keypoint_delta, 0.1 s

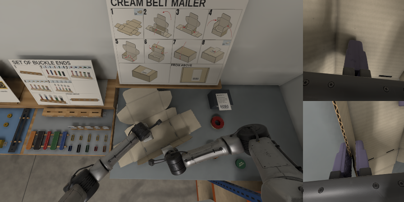R 81 818 16, -15 94 31, -40 -35 85, 12. L -20 868 119, 19 98 8, 40 0 -92, 0. Base. Head -8 69. Camera 887, 0 93 36, 100 0 0

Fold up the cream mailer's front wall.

R500508502495496509504504490 L500501498500499501500499501 B500500500
